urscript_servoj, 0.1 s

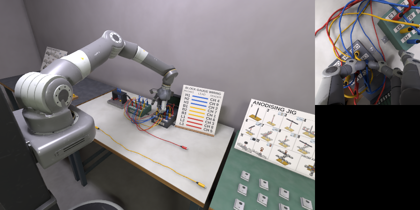R joints -24 72 -46 70 -98 -82 122, 707 25 75, -11 15 -98, 64 77 4, 5, tips 0 -16 159, 30 95 176, 0 11 161, -30 95 176. Torso joints 850. Camera -100 -551 667, 70 52 -49, 61 -79 4
servoj([-0.4122, 1.2597, -0.8115, 1.2228, -1.7156, -1.4318, 2.1266])
rq_move(247)
set_thumb([0.000, -0.016, 0.159])
set_index([0.030, 0.095, 0.176])
set_middle([0.000, 0.011, 0.161])
set_ring([-0.030, 0.095, 0.176])
set_torso([0.850])

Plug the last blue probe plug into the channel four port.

servoj([-0.4137, 1.2551, -0.8119, 1.2265, -1.7178, -1.4361, 2.1295])
rq_move(255)
set_thumb([0.000, 0.004, 0.145])
set_index([0.030, 0.094, 0.176])
set_middle([0.000, -0.020, 0.138])
set_ring([-0.030, 0.094, 0.176])
